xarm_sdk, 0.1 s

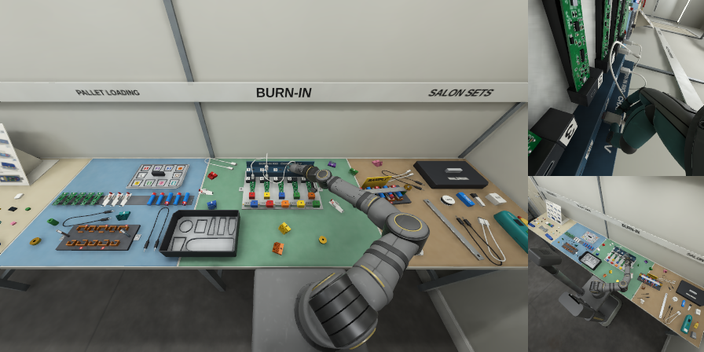R 658 3 62, 84 -7 -53, 17 97 15, 3, tips 11 28 90, 15 50 92, 6 38 53. Base. Head 0 48. Camera 17 158 699, 67 0 -74, 0 -100 0
arm.set_servo_cartesian([658.0, 3.1, 61.9, 164.0, 56.3, 156.4])
arm.set_gripper_position(32)
arm.move_thumb(10.8, 28.1, 89.7)
arm.move_index(15.0, 49.8, 92.1)
arm.move_middle(5.8, 37.6, 53.0)
base.move(0.0, 0.0, 0.0)
head.move(0.0, 48.1)

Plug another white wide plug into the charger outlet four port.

arm.set_servo_cartesian([657.4, 4.0, 52.9, 164.0, 56.3, 155.4])
arm.set_gripper_position(0)
arm.move_thumb(18.9, 55.8, 68.8)
arm.move_index(21.7, 22.6, 68.3)
arm.move_middle(5.8, 37.2, 53.3)
base.move(-0.1, 0.0, 0.0)
